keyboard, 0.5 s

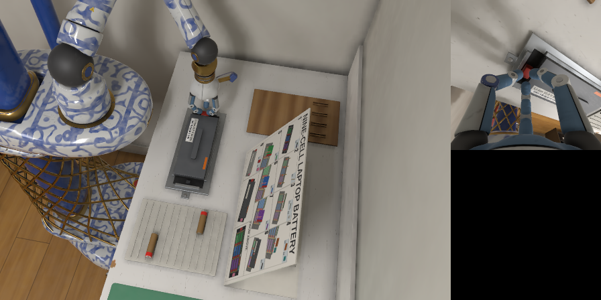R -42 1162 885, -1 100 -1, -17 -2 -99, 15, tips 0 -14 147, 13 8 147, -15 9 147. Base. Camera 1213, 2 85 53, 100 -2 0

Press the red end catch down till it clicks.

> r1 s3 l1 x15 thumb 0 8 0 index -6 -3 0 middle 6 -3 0
